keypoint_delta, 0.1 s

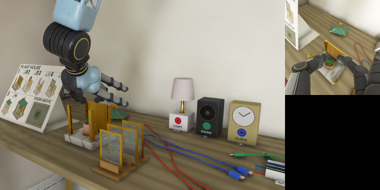R -185 158 735, -2 66 75, 100 -3 5, 27, tips 0 -27 176, 30 123 158, 0 23 178, -30 123 158. Camera 318, 0 19 98, 100 0 0

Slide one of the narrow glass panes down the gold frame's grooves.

R526486492489507488479505497t500501501i500502499m500499500r500502499
